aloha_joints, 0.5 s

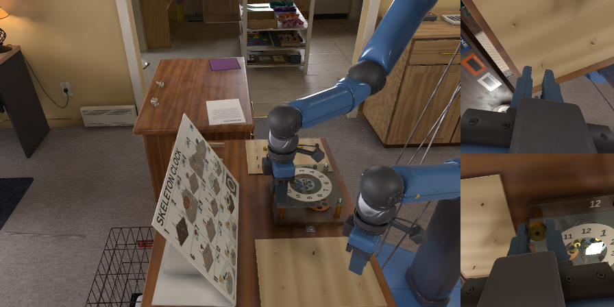R joints -38 34 61 0 -95 35, 516 128 112, 0 0 -100, 6 -100 0, 25. L joints 23 -6 113 0 -107 -60, 368 339 92, 0 0 -100, -60 -80 0, 18. Torso joints 759. Base. Camera 645 834 752, 0 -81 -58, -100 2 -2
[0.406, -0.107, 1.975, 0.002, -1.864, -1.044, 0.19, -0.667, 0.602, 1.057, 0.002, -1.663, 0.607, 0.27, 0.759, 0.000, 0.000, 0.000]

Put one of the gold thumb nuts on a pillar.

[0.406, -0.107, 1.975, 0.002, -1.864, -1.044, 0.19, -0.678, 0.574, 1.055, 0.002, -1.633, 0.617, 0.00, 0.759, 0.000, 0.000, 0.000]
